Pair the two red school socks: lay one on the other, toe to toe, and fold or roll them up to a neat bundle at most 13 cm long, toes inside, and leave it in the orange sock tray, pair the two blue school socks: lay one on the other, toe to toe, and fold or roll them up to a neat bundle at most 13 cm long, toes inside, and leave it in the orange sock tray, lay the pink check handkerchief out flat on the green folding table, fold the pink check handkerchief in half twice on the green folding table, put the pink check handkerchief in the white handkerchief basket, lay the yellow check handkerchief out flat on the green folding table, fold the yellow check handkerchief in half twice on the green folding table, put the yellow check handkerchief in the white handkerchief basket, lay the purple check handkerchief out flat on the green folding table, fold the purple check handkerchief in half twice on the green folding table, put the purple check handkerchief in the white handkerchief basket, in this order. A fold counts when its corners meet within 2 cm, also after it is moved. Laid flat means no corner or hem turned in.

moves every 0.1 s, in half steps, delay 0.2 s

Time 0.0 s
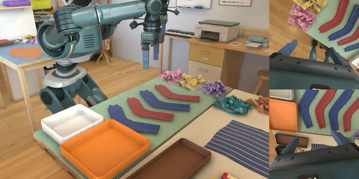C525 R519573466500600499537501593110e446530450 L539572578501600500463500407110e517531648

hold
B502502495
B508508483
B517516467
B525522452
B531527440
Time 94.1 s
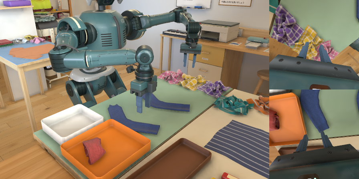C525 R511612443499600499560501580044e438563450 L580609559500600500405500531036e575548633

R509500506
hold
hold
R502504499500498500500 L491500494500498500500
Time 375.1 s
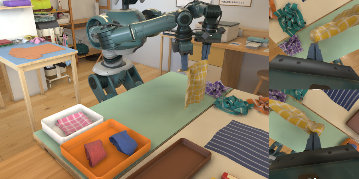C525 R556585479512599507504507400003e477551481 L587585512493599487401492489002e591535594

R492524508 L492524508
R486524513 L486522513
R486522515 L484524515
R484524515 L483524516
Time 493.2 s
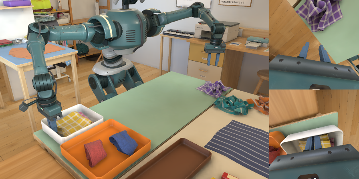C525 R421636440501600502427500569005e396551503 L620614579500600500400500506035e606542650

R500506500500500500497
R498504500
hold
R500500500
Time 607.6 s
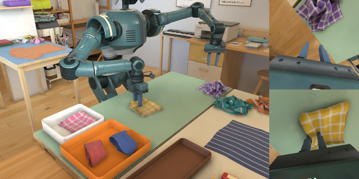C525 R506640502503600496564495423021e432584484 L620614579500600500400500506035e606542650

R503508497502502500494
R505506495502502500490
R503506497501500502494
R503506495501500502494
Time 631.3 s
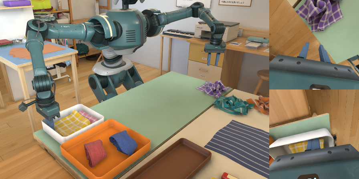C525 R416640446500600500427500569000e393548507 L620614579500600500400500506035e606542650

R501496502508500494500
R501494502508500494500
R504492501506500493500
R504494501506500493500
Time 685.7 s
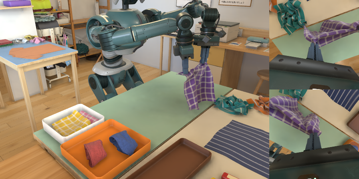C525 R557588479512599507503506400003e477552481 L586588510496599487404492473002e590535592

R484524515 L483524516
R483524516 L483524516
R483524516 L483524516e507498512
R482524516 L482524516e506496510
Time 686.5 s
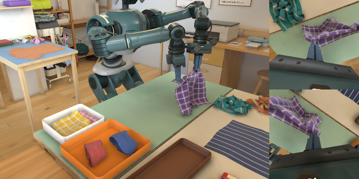C525 R550599485512599506503506400003e470558478 L579599516496599486404493473002e594537597

R478524523 L478524521
R478524523 L478524523
R476524521 L478524523
R476522521 L476524523
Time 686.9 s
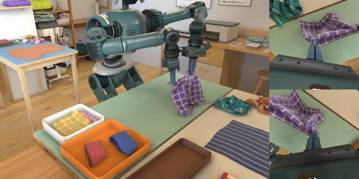C525 R546604490512599507503507400003e465560477 L575604521496599486404492473002e596537600

R478522521 L476522521e501496504
R478522523 L476522521
R476522521 L478520521
R476522521 L478522523
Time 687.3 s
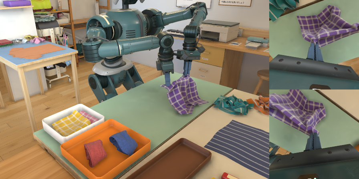C525 R541609495512599507503507400003e460563477 L570609525496599486404492473002e597538601

R476522523 L476522523
R476522523 L476522523
R478522523 L478522523
R476522523 L478522523
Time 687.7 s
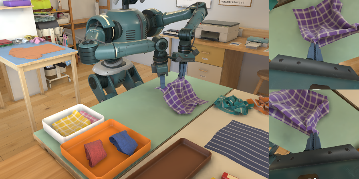C525 R536614499512599507503507400003e456565477 L564614530496599486404492473002e597538602

R476522523 L476522523
R476522523 L475522525502500500500e499500498
R475524525 L475524525e497498495
R473526524 L473524524
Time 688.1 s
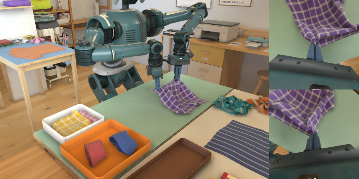C525 R530619504512599507503507400003e452567477 L559619535496599486404493473002e598539603

R473526524 L473526524
R473528526 L473528526
R472530528 L472530528
R471530526 L472530528
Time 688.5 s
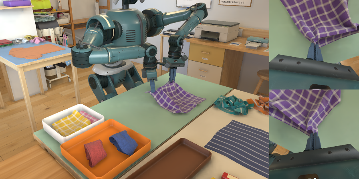C525 R525625509512599507503507400003e448569477 L554624540496599487404493473002e597539602

R473528526 L473528526
R473526524e489506503 L473526524
R476526523e491504502 L476526523e493506486
R478522521 L478522521
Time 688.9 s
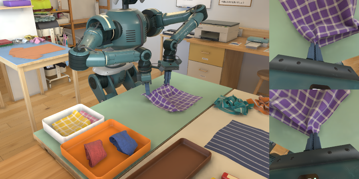C525 R519631515513599507503507400003e444572478 L548631546496599487404493473002e597542600

R479518519 L479516517
R482514516 L483514518
R486512515 L486512515
R489510512500498502500 L489512512
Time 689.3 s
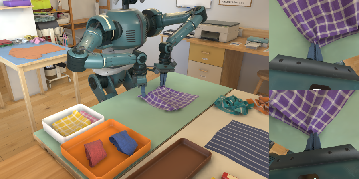C525 R514635519513599507503507400003e442573479 L543635550496599487404493473002e596543597

R489508510 L489510510
R490506508 L489506510
R492506506 L492504508
R495504505 L495504505
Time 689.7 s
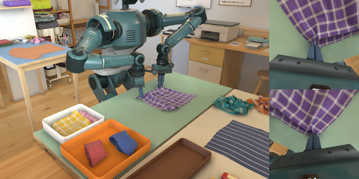C525 R511638522512599507504506400003e441574479 L540638553496599487404493473002e595545596

R495504505 L497504503
hold
hold
L500500500
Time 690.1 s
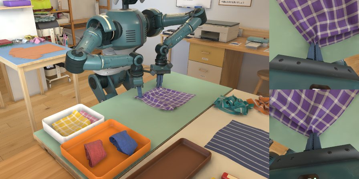C525 R510639523512599507504506400003e440575479 L538639554496599487404493473002e595546595

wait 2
R500500502 L500500502500502500500
R498500501 L501500504500504498500
R495500503498500500500 L502500509499506498500
R495502505 L501502511499506498500
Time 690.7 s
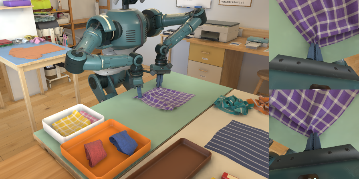C525 R509639524512599507504506400003e440575479 L538639555496599487404493474002e595546595

R495502505496500499500 L501502511499506496500
R493502502 L503502511501508496500
R493500502496500499500 L503502511501508496500
R493500502 L503502513501508496500
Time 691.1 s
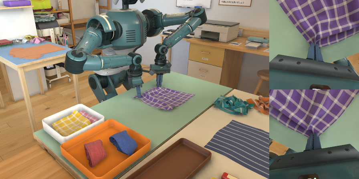C525 R508640525513599505504504400003e440575479 L539639557498599486402495479002e595546595

R491502502496502501500 L502502515501508496500
R489502501496502501500 L504502516501508496500
R490502499496500501500 L506502516501506494500
R490502498496500501500 L506502516501506494500
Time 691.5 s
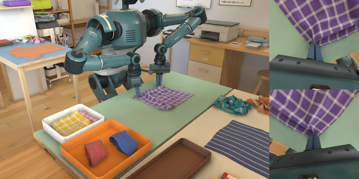C525 R507640526514599503503503400003e440576480 L539640559499599486401497485003e595545595

R490504498 L507502514503506495500
R489504495495502503500 L509502515503504495500
hold
hold
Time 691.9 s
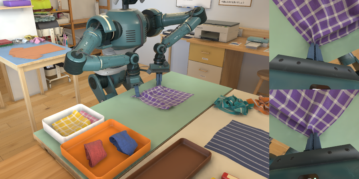C525 R506640527515599502504502400003e439576480 L538640560500599485401499490003e595544596

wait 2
R493502494 L507504512
R494502499497500505500 L507504514
R495500505 L508502518507500498500e500490502
R494500507496500507500 L507500520
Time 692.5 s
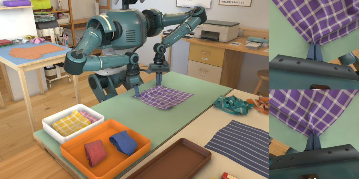C525 R506640528516599502503502400003e439577480 L538640561500599484400499490003e595544596

R496500509 L505500520507500498500
R496500509496500507500 L503502521
R495502511 L503502519507500498500
R497502512499500506500 L503502519507500498500
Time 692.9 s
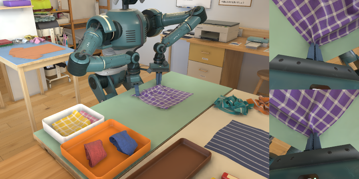C525 R506640530514599502504501400003e443578479 L538640563500599486400499491003e595543596

R497500512499500506500 L503500519507500498500
R499500512 L502500517
R498500510497498503500 L502500515
R498500508 L503502513504500499500
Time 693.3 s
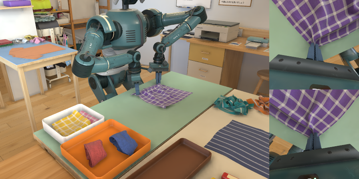C525 R507640534511599501504501400003e448580479 L538640566500599489400499491003e595543596

R498500501499500504500
hold
hold
hold
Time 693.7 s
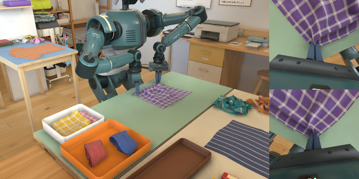C525 R507640536509600501505500400003e451581480 L538640568500600490400499492003e596543597

R497502497499502504500 L501502504
R497504497499502506500 L501504504502502499500
R497506497499502506500
R497506497499502506510 L503504505500502498505
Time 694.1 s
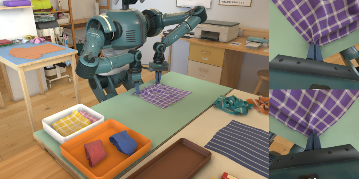C525 R507640536508600501504501400003e451581480 L538640568500600490400499492003e596543597

R495504497499502506505 L502504507500502498500
R493504496499500504506 L502504509502502499504
L500502506
R495504497500500502505 L501500504500502500504
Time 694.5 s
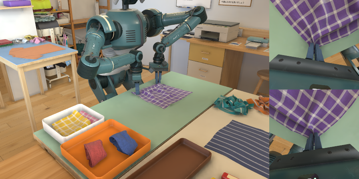C525 R506640536505600501503500400005e453581480 L538640568500600490400500493006e596544597

R494504499499502504500 L501500504
R494504499499500504504e504496499 L501500504500502500504
R494504499e500494498 L501500504
R495504497500500502505 L499500504500500500505
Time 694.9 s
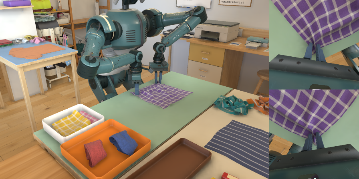C525 R505641536504600500503500400017e453581480 L538641570500600491400500495017e596544597

R494504499 L499500504
R494504499501502502505 L501500504500502500504
R494504499501500502500 L501500504
R494504499500500502504 L501500504500502500505
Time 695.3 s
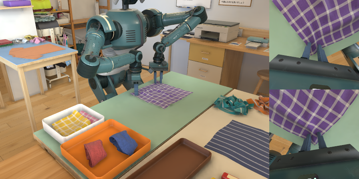C525 R504641535503600500503500400026e453580479 L538641571500600491400500495026e596544597

R494504499 L501502504
R494504499501500502505 L501500504500500500504
R494504499501500504500 L499500504
R494504499 L499500504
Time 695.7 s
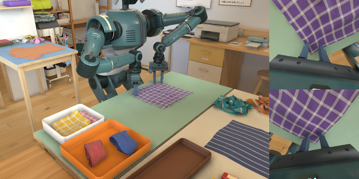C525 R503641535502600500503500400035e452580479 L538641572500600491400500496035e596544598

L500502502500502500500
hold
L500500500
hold
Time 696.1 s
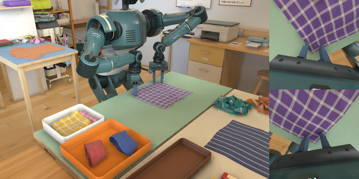C525 R503641535500600500503499400036e452580479 L538641572500600491400500497036e597544598

hold
R498500500 L500498500
R498498500 L500494500
R500492500 L500490500
R500488500 L500488500
R500488500500494500500 L500488500502506499500
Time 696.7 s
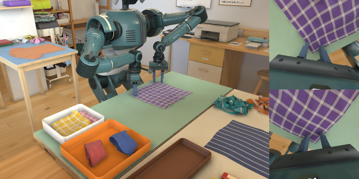C525 R502640535500600500503500400036e452580479 L538640573500600491400500497036e597543598

R500490500500488500500 L500488500502512499500
R500490500500476500500 L500490500502524499500
R500492498500468500500 L501492502504532501500e492476500
R500492498500464500500 L502492500504536499500e492476498
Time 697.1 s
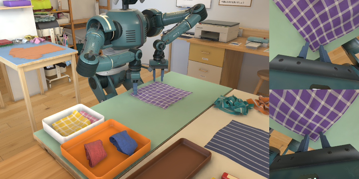C525 R502638535500600500510500400036e452579479 L538637573500600492400501504036e596541599

R501494496502462500500 L502492500502538499500e492482500
R501494496502462500500 L501492502502536499500
R501494496500464500500 L501492502504536499500
R499496496500464500500 L501492502504538499500
